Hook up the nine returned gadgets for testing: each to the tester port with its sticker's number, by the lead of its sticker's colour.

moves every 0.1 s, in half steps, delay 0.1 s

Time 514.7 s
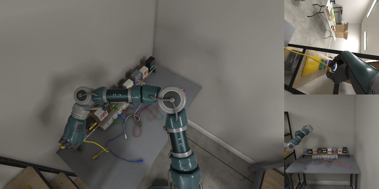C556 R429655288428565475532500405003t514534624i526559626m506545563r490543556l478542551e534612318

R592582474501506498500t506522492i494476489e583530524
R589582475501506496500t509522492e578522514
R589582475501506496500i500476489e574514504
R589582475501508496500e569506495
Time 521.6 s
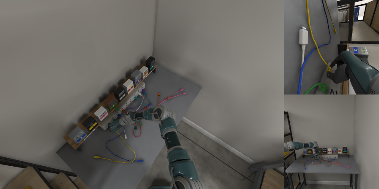C556 R443771354444571542441501420005t516533624i516560626m506545563r490543556l478542551e531674329

hold
hold
hold
hold
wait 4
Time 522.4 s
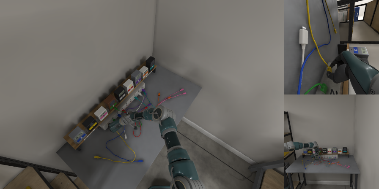C556 R442771354444571542440501420004t516533624i515560626m506545563r490543556l478542551e531674329

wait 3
R499498502t501527489i505473488
R496496505502498501500t503534484i507465482
R495494507t503535483i507465481
R494494509497496503500
R493496508497496501500
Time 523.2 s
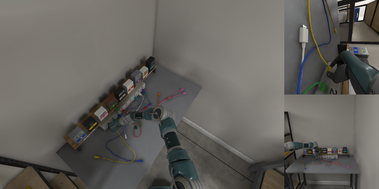C556 R442771355443571542442501419003t516534624i516560626m506545563r490543556l478542551e530675329

R493502506509496493500
R493500506517498490500
R493494508514500493500
R492494510502502501500
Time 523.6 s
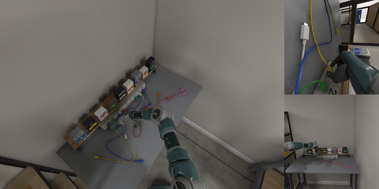C556 R441771355445571544444508417003t517534624i516560626m506545563r490543556l478542551e529674329

R495500513487502510500
R494500515484502513500
R493496512t500533484i507464481
R491494512504502500500
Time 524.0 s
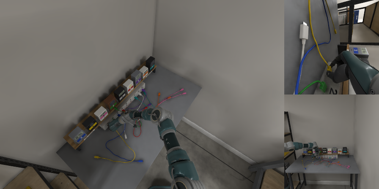C556 R441771356442572538444499417003t518535624i516561626m506545563r490543556l478542551e528676328

R491496512514502493500
R491498512514502493500
R492496514504502500500
R491496516499502504500t498532484i507463480
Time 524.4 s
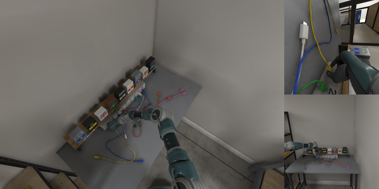C556 R441771355444572542444506417003t518535624i515561626m506545563r490543556l478542551e528675329

hold
R492496514t501533484
hold
hold
R491496512
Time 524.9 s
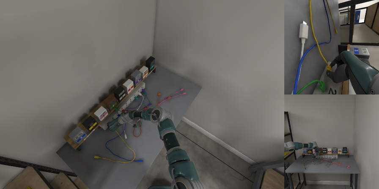C556 R441771356443572540445503417003t519535623i517561626m506545563r490543556l478542551e528676328

R490496509
R488496508
R490496509
R494496504501504503500
R501498498499506504500
